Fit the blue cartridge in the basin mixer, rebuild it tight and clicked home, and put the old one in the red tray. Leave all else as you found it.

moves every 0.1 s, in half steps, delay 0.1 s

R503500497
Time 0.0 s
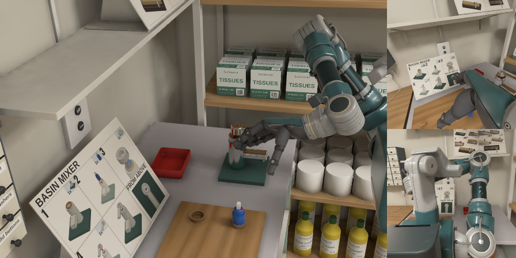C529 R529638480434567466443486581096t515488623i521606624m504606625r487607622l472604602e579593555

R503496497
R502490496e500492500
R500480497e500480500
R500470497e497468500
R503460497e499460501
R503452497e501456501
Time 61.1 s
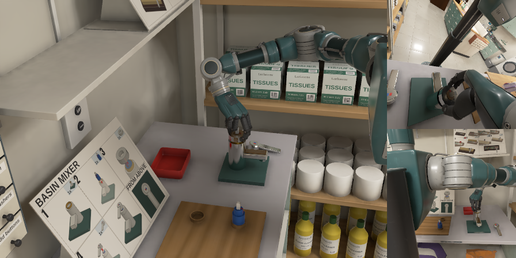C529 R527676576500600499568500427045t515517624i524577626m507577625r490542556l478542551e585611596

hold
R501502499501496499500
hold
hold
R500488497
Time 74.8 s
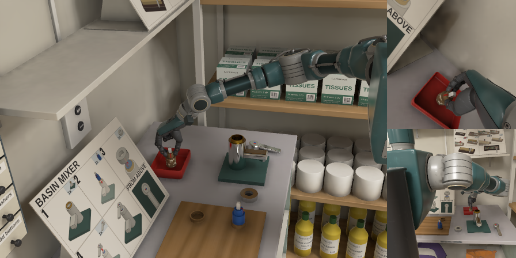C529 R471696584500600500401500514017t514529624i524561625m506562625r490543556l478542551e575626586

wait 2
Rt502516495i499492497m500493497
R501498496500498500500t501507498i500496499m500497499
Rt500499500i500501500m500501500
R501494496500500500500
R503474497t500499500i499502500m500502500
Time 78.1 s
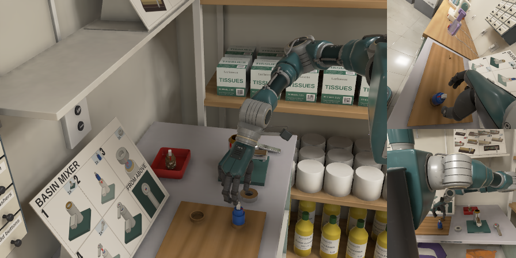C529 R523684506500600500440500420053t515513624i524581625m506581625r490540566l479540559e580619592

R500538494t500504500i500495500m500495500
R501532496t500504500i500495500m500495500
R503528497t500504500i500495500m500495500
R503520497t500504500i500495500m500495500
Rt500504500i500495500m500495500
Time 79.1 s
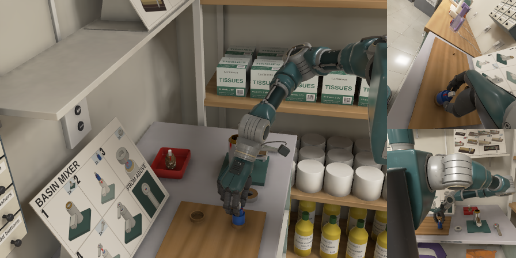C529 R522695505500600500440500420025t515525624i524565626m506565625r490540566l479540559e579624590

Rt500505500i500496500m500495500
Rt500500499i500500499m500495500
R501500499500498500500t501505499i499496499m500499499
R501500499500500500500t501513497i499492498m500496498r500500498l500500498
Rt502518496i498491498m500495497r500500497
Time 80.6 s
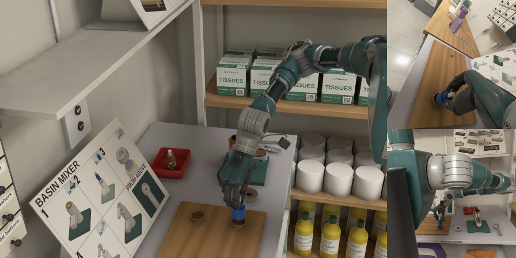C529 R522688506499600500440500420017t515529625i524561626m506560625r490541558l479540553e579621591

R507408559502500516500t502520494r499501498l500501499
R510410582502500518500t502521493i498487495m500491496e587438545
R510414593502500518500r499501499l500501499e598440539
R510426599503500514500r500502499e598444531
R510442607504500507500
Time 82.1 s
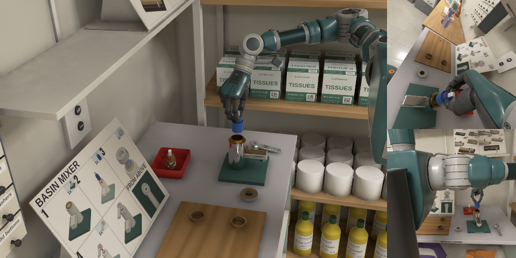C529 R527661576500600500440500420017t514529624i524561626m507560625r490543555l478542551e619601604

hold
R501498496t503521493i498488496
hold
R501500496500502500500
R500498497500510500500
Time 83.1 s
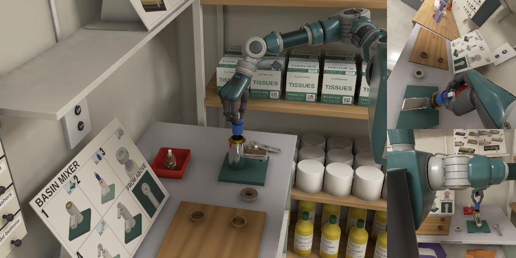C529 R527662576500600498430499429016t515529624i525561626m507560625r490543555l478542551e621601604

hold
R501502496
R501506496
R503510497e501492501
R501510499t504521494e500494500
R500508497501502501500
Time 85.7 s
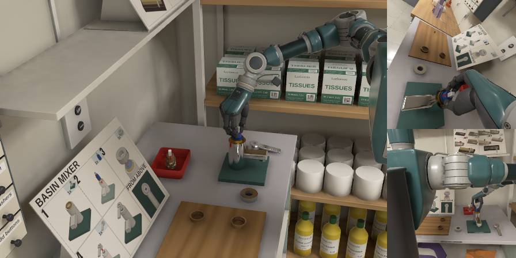C529 R527675576500600498429499430016t515529625i525561626m507560625r490543555l478542551e619603604

hold
hold
hold
hold
R501500496500498500500t501514496i498492497m499494497
Rt500503499i499498499m500499499
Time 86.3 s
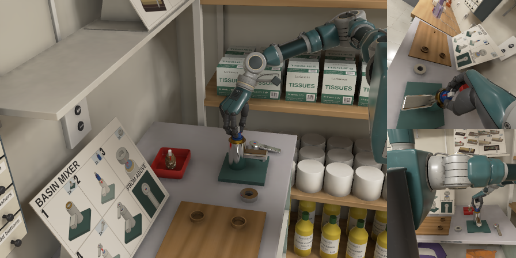C529 R527675576500600498429499430017t516529625i525561626m507560625r490543555l478542551e619603604

Rt500499500i500501500m500501500
R503494497500502500500t500499500i500502500m500502500
R503474497t500498500i500502500m500502500
R503452494t501498500i500502500m500502500
R504440476501496504500t500494500i500508500m500507500r500499502l500499501
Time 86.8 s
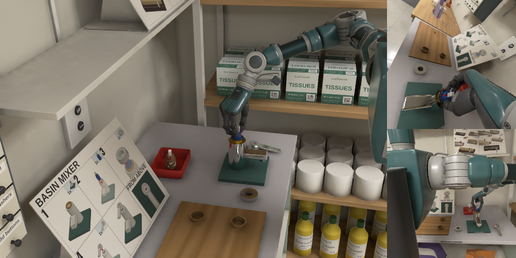C529 R527673576500600498429499429021t515527625i525563626m506562625r490543555l478542551e620603604

R508444452504492507500t500490499i499512499m500512500r500496504l501497503
R516474415509484514500t500486499i499515499m500516500r500499505l500498504
R521508389510480515500t500484500i499516500m500518501r500499503l501498506
R521544381506480508500t500483500i500517500m500518500r500500506
R517566391501482499500t500485500i500516500m500516500l501500504
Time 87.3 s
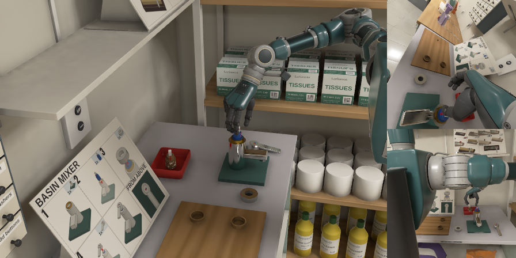C529 R530665562492600503436497423052t515512624i524580625m506579625r490541560l478540555e622601604

R514584402497486492500t500491500i500510500r500499505l500500502e439528497
R513590412496488487500r500500502l500500502e432534493
R510586435496492487500e442534491
R509580459497494492500e459534491
R505566480e477528492
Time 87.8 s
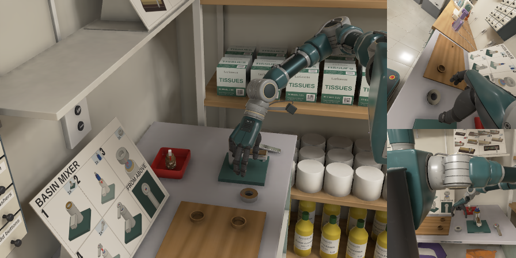C529 R533685539499600501446500416083t515498624i524595626m506595625r490540566l479539560e607609602

R504552493e486518495
R503530497e494510497
hold
hold
hold
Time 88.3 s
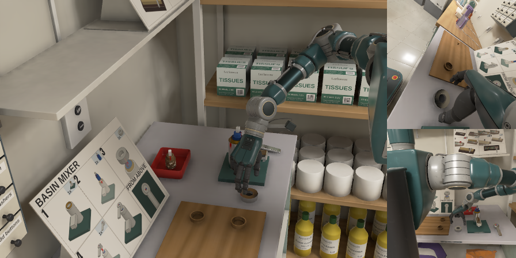C529 R533696537500600500447500415083t515498624i524595626m506595625r490540566l479539560e603613601

R501516499t500505500i500496500m500495500
R501534499
R503544497i500496500m500495500
R503538497t500504500i500496500m500495500
R503532497500500500500t500504500i500496500m500495500
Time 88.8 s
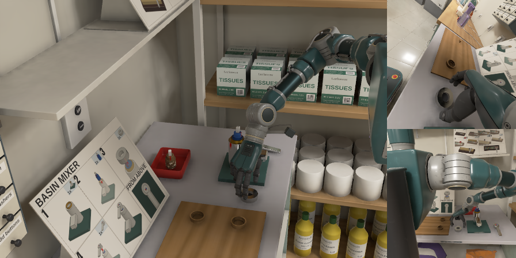C529 R533702537500600500447500415073t515503625i524591626m506590625r490540566l479539560e602616600

R503526497t500504500i500496500m500495500
R503516497t500504500i500496500m500495500
R501506499500498500500t500504500i500496500m500495500
R500500497500500500500t500504500i500496500m500495500
Rt500504500i500496500m500495500
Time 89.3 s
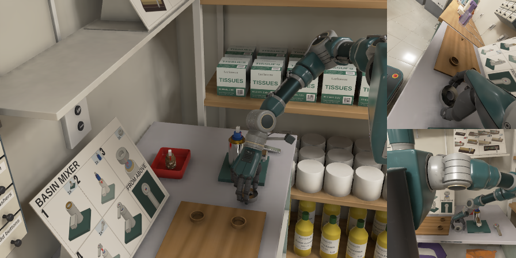C529 R533707537500600500447500415060t515508625i524585626m506582625r490540566l479539560e601618600

Rt500504500i500496500m500495500
Rt500504500i500495500m500495500
Rt500504500i500495500m500500499
Rt500504500i500495500m500501500
Rt500499500i500494500
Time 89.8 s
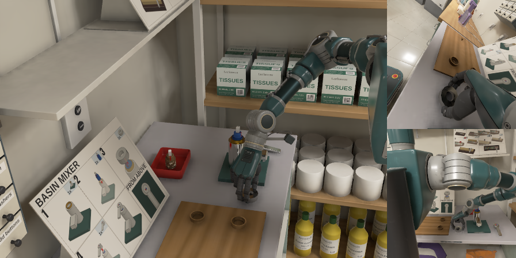C529 R533707537500600500447500415050t515513625i524578626m506578625r490540566l479539560e601618600

Rt500501500i500499500m500499500
Rt500510499i499495499m500495499r500500499l500500499
Rt501522496i499491498m500490497r500500497l501500497
Rt502528494i499488497m500488496
Rt502526495i499488498m500489497r500500497l501501497
Rt502526494i498486497m499486497r500500497l501500497
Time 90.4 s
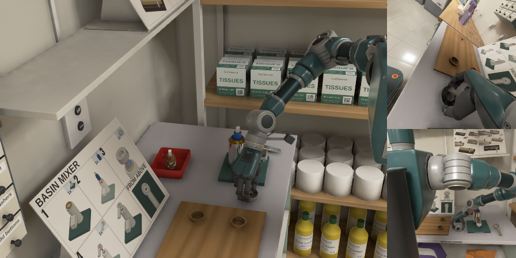C529 R533707537500600500447500415045t515516624i524576625m506576625r490540563l479539557e601618600

hold
Rr500500497l500500498
R501486499r500500497l500500498
R501464499
R500434503501492501500t502526494r500501498l500501498
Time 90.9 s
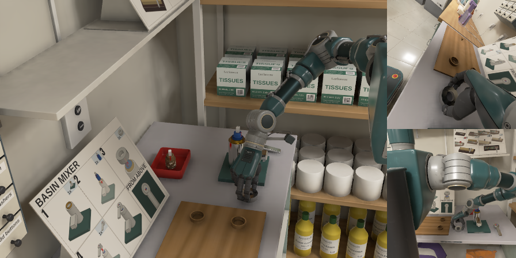C529 R533706537500600500447500415045t515516624i524576625m505576625r490540559l479539554e601618600

R500412511503478503500
R495396528504458504500
R494390544507438504500r499501499l500501499
R492384554509422506500e490460504
R494382558509414506500e479460502
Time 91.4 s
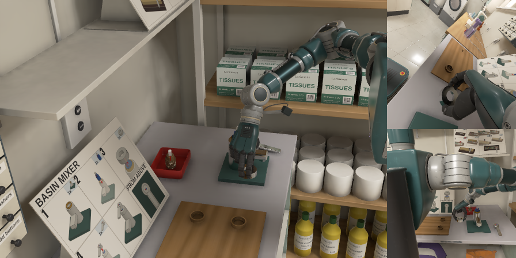C529 R533685543497600503470502405045t515516624i524576625m505576625r490541557l479541552e605610602

R491396567506406503500r500501499l500501499e457472495
R489422581504398499500e436480488
R485454594503392491500
R483482598501394487500
R486500584501408484500
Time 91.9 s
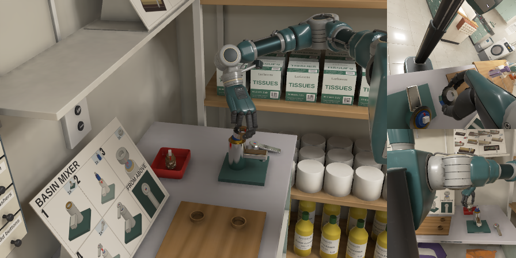C529 R530663562492600502549506413045t515516624i524576625m505576625r490542556l478542551e594603601

R490504562501432487500
R495502537503458491500
R500500517503480497500
R503500503
hold
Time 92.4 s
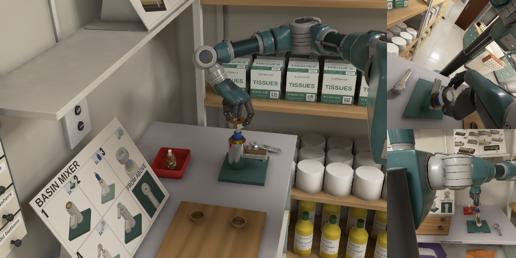C529 R528663576500600499586500449045t515516624i524576625m505576625r490542556l478542551e582604596

hold
hold
hold
R503510497504500504500t501526494m501487496r500501500
R504522496507500510500
R507532496509500514500e520500508
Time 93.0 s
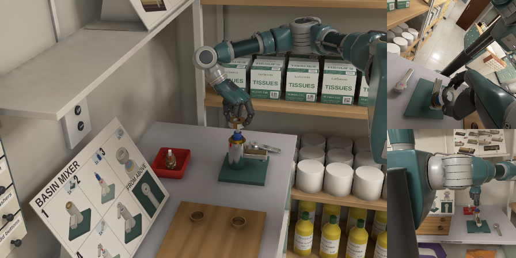C529 R528664577499600501586501450045t515516624i524576625m506576625r490542556l478542551e582604596

R506532494509500517500
R508528494509500517500
R508524491507500513500
R507518496504500507500
R503514497501500504500
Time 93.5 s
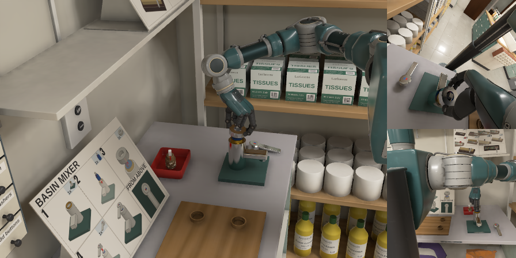C529 R529672576487599508585516450045t515516624i524575625m506576625r490543556l478542551e587605598

R499508499
R499504499
R496502499
R494502500499500499500
R493504502494500492500
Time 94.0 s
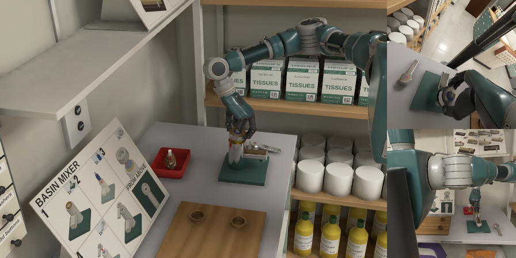C529 R528675576485599509585517450045t515516624i524575625m506576625r490543556l478542551e588606598

R496504501491500483500
R497506500490500479500
R499506499490500479500
R501504499493500487500
R503502497
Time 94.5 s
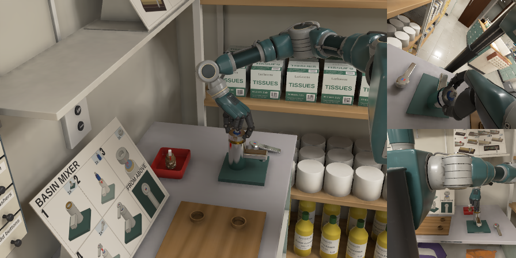C529 R527675577498600501586502449045t514516624i524575625m507576625r490543556l478542551e581608595

hold
Rt503527494
hold
R503502497
R504508496
R504512496
R501498499
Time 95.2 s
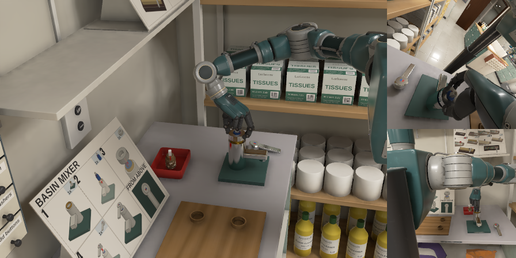C529 R527676577500600500586500449045t515516624i524575625m506576625r490543556l478542551e580609595

R501496499
hold
hold
hold
Rt504527494i498487498
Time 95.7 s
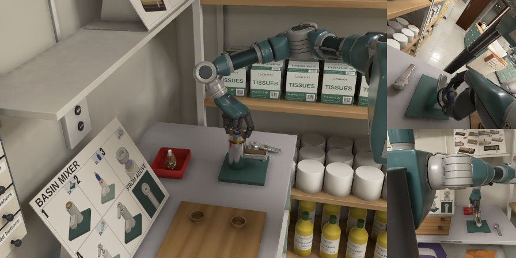C529 R527675577500600500586500449045t515516624i524575625m506576625r490543556l478542551e580609595

hold
R501500496
R499502496
R500504494
R501504493
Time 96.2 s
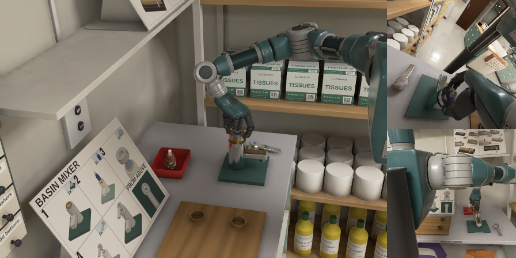C529 R528676577500600500586500449045t516516624i524575625m507576625r490543556l478542551e580609595

R503502491
R504502493
R507502496
R507498498
R507500501
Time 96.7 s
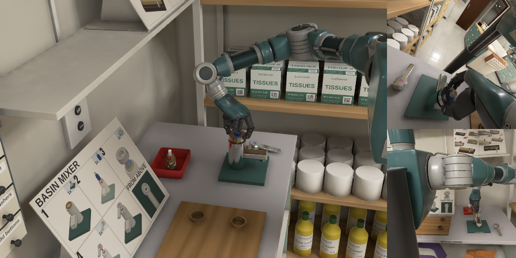C529 R528676576500600500586500449045t517515624i524575625m507575625r490543556l478542551e581609595

R506500503
R503502503t500528494
R500502503
R499502501
R497502497
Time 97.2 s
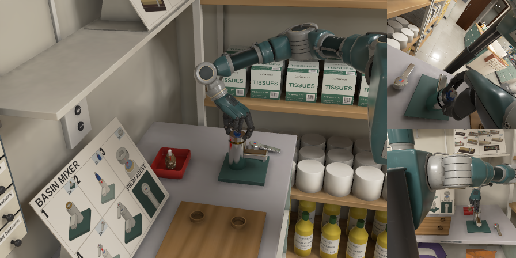C529 R528676576500600499586500449045t515516624i524575625m506576625r490543556l478542551e581609595

hold
R501502496
hold
hold
R501506496501522501500
